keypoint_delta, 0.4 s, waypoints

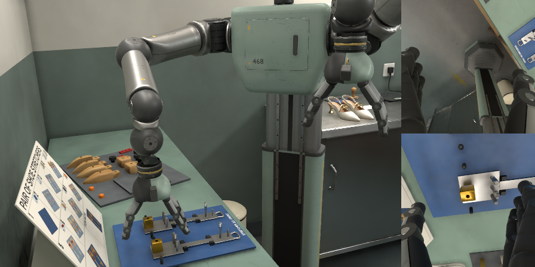R -133 501 867, 1 100 1, 97 -1 24, 126, tips 0 -74 145, 23 75 146, 0 74 147, -23 73 149. L 289 222 780, 0 100 0, -89 0 45, 126, tips 0 76 145, 23 -74 147, 0 -74 147, -23 -74 147. Base. Camera 1429, -1 29 96, 100 4 0

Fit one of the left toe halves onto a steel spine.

R500486503509500499491500497t500508499i500490500m500492500r500492498 L501500499499501501499501501 B500500500
